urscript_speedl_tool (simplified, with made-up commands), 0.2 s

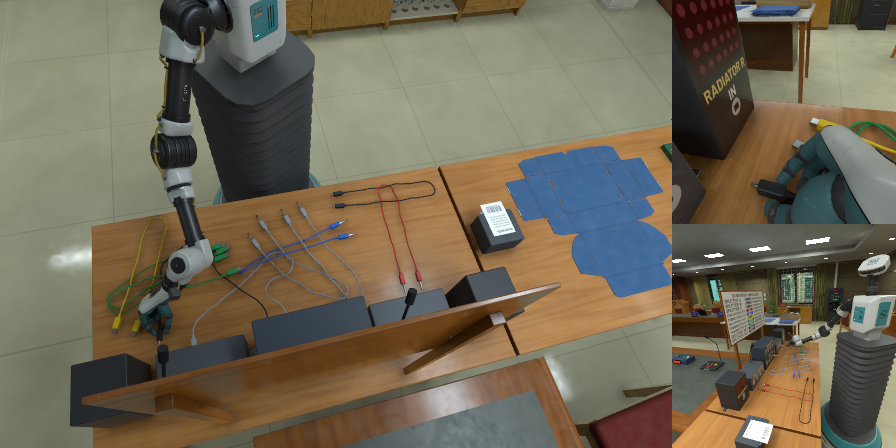R -389 1217 262, 10 79 -61, -99 0 -15, 7, tips 16 31 125, 15 63 125, 7 43 74, -10 40 66, -21 39 60. Base. Camera 1231, 7 89 45, 100 -8 0

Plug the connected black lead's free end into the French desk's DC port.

speedl(in_tool([0.000, 0.000, 0.000, 0.00, 0.00, 0.00]), a=5)
rq_move(254)
set_thumb([0.001, 0.004, 0.005])
set_index([-0.003, -0.011, 0.000])
set_middle([0.000, 0.000, 0.000])
set_ring([0.000, 0.000, 0.000])
set_little([0.000, 0.000, 0.000])
set_base([0.000, 0.000, 0.00])
